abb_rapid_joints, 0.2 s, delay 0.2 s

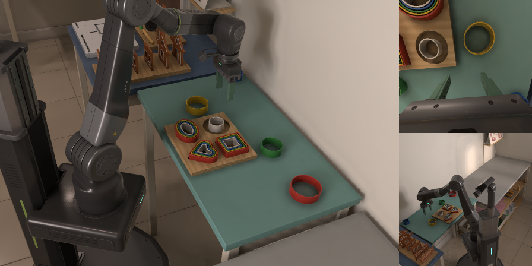R joints -57 28 80 0 72 22, 380 373 82, 0 -1 -100, -57 82 -1, 68. Torso joints 320. Base. Camera 480 -819 877, -11 76 -64, 98 18 4
MoveAbsJ [-57.1,28.2,79.5,-0.2,72.5,22.5], vmax, fine, tool0;
g_MoveTo 67.8;
Set_torso [320.0];
Set_base [0.0,0.0,0.0];

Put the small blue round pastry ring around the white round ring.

MoveAbsJ [-62.1,39.1,62.5,0.0,78.4,27.3], vmax, fine, tool0;
